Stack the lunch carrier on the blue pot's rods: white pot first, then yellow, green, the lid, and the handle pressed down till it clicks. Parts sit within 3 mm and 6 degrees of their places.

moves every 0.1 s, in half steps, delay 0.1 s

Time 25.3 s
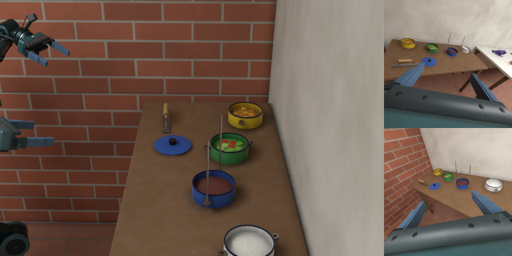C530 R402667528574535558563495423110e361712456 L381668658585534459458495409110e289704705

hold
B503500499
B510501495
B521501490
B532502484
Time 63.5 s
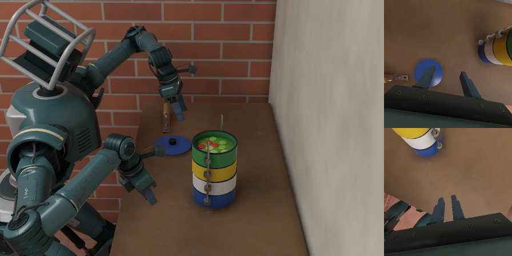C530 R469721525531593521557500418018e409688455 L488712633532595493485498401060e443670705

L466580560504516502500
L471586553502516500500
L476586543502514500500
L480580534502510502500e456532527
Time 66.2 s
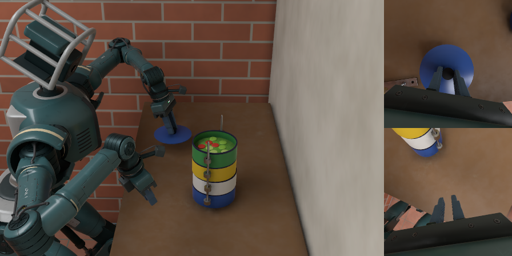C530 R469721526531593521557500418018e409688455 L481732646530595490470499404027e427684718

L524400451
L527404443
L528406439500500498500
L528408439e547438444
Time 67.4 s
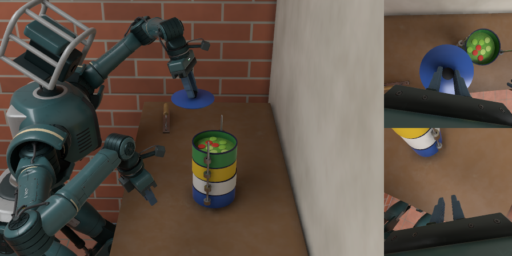C530 R469721526531593521556500417018e409688455 L501676603529595490470499405027e457649673

L547484399500500498500
L547500397
L547516401
L541528412
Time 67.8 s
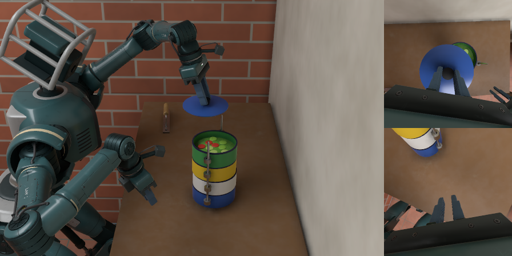C530 R469721525531593521556500417018e409688455 L509674584529595490470499405027e461646655

L530526437
L519518462
L512508485
L505504495
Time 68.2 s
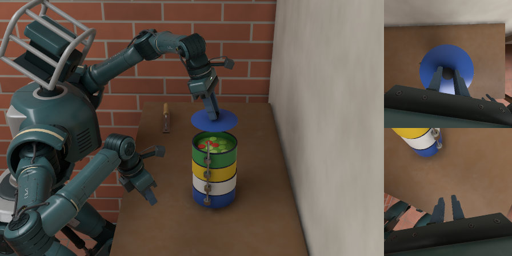C530 R469721525531593521557500418018e409688455 L515679572529595490470499404027e463649639

L502502498
hold
hold
L500500500
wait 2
L498514500
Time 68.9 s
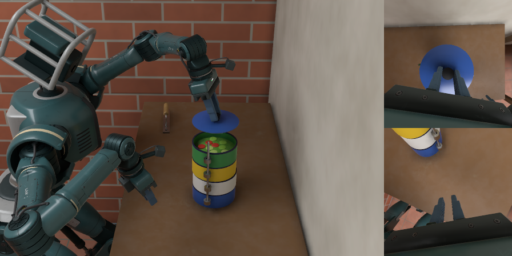C530 R469721525531593521557500418018e409688455 L515679572530595490470499404027e463650639

L498530500498500500500
L500550502498500502500
L499564504498500502500
L500560502
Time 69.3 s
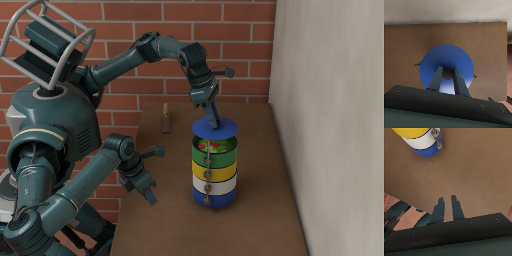C530 R469721526531593521557500418018e409688455 L515689572529595489471498404027e466653643

L500546500
L498530500
L500522500
L500512500
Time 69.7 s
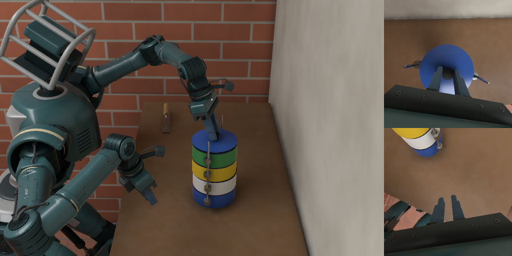C530 R469721525531593521557500418018e409688455 L515696572529595489471498404027e467656644

hold
hold
L500504500500500500516
hold
hold
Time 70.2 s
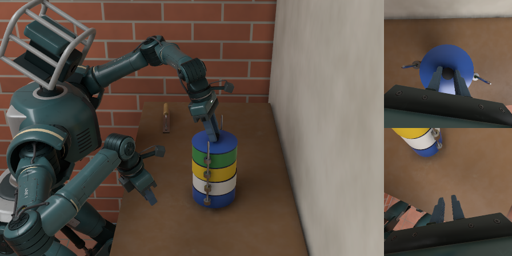C530 R469721525531593521557500418018e409688455 L515697572529595489471498404038e467656645

hold
hold
hold
L500474500
L500446502
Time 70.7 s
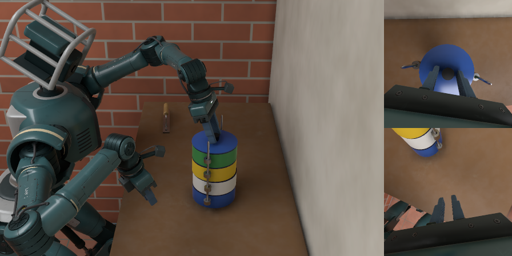C530 R469721525531593521557500418018e409688455 L515697572529595489471498404043e467656645

L497418510500504500500
L491414523502508500500
L481438552504514499500
L472474579506522499515
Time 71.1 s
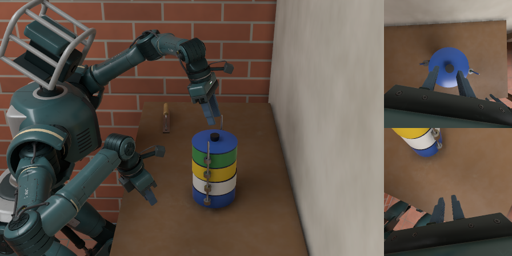C530 R469721525531593521557500418018e409688455 L513680577529595488465499406043e464650647

L470510597508526499500
L468534597508526497500
L468546595508526497500
L466546594508528499500
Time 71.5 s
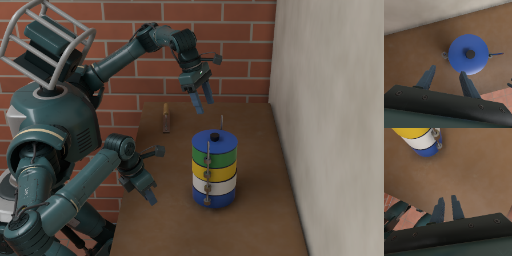C530 R469721525531593521557500418018e409688455 L507684595530595488450504413058e462652664

L468546595508528499500e469530599
L468546593506526499500
L468546595506526499500
L466546594508526499500
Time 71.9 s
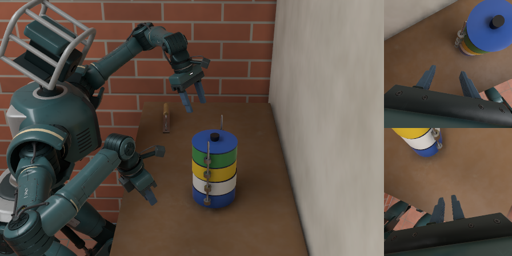C530 R469721525531593521557500418018e409688455 L500693615530595486435510425058e456658686

L466546592508526499500
L468546593508528499500
L468546595508528499500
L468544593508526499500
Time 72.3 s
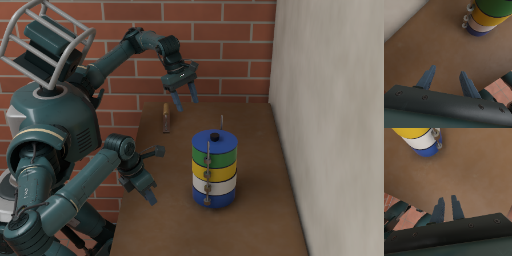C530 R469721526531593521557500418018e409688455 L493703634529595486421515440058e445669703

L466544592508526499500
L468544595508526499500
L468544595508526499500
L468544593508526497500
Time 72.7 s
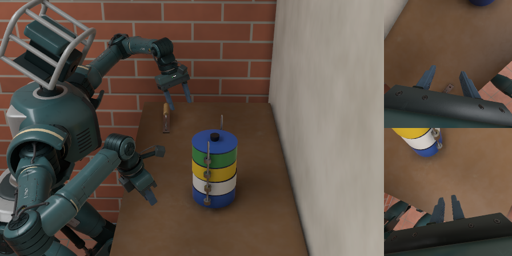C530 R469721526531593521557500418018e409688455 L487712654528595485412519457058e428680716

L468544593508526497500
L466546594508526499500
L466546594506528499500
L468544593506528499500
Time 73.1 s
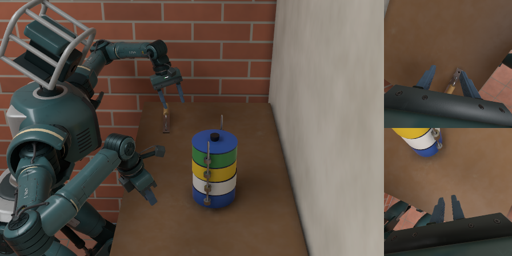C530 R469721525531593521557500418018e409688455 L480722674527595485406523475058e408689723

L471542589508526499500e424528498
L474538581508522497500e436530494
L481528558504516499500e454520496
L488516535502510498500
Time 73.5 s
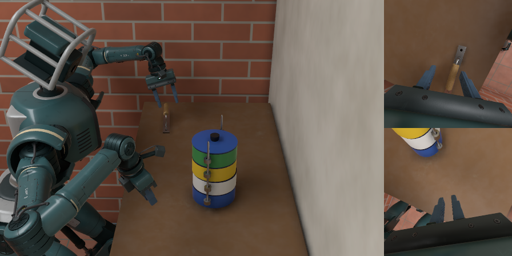C530 R469720526531593521557500418018e409688455 L474730692527595484404526493058e391695723

L494508517502506500500
L497502508
L500502502
hold
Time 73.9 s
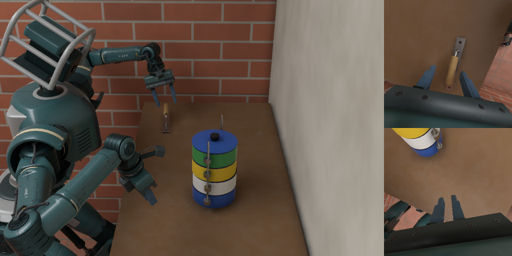C530 R469721525531593521557500417018e409688455 L472732695527595484404527497058e388696723

L500500500
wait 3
L500512498
L498524498
L498536500
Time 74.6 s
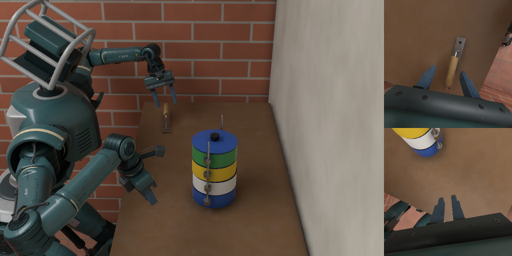C530 R469721525531593521557500418018e409688455 L472733695527595484404526497058e387696723

L500542500500500500460
L500540498500500500460
L500530500500500498460
L500516500500500500460
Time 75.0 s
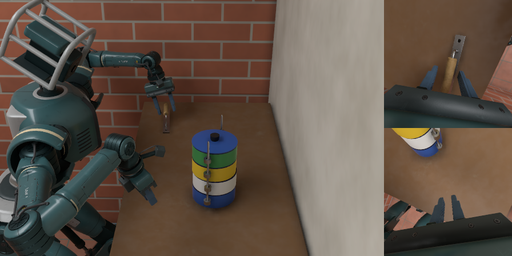C530 R469721526531593521557500418018e409688455 L472741695527595484404526497045e386696722

L500504500500500500460
hold
hold
hold
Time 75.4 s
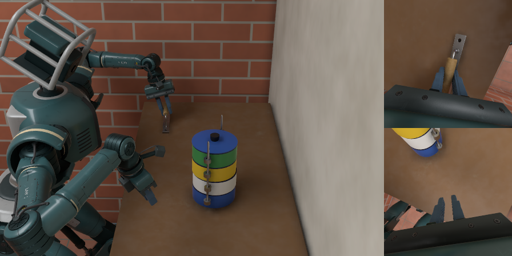C530 R469721526531593521557500418018e409688455 L472742695527595484404527497019e386696722

hold
L500486500
L500468498
L503438492
L508416481500502500500
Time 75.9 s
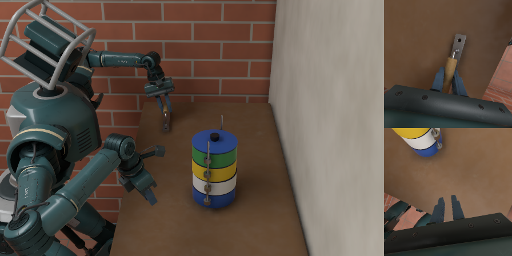C530 R469721526531593521557500418018e409688455 L472740695527595484404527497019e386696722

L515410460500504500500
L522418438500504500500
L528432421502506500500
L532446409500506500500
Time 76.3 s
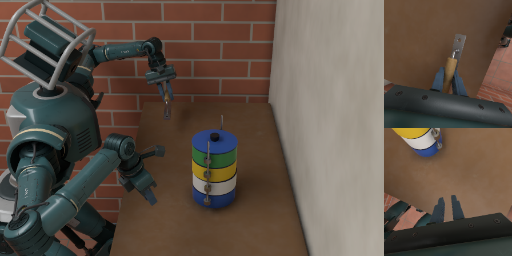C530 R469721526531593521557500417018e409688455 L475722687527595484404527499019e395693723

L532450403500508500500
L532452405500508500500e591458483
L534452404500508500500e592448475
L534452404498506498500
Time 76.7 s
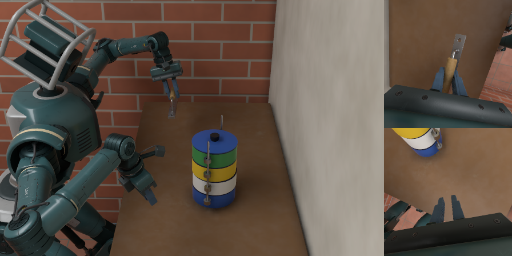C530 R469721526531593521557500417018e409688455 L482711668525595483404526504019e414686722

L532454405498506500500
L532454405498506500500
L534454406500508500500
L534452404500508498500
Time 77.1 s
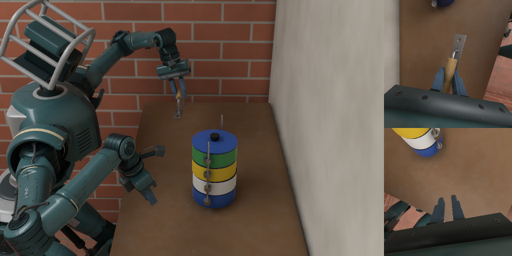C530 R469721526531593521556500417018e409688455 L489700645524595481404526509019e438672710

L534452404500508498500
L532452405498506498500e562452427
L532452405498506500500e554452424
L532452405500506500500e551456418
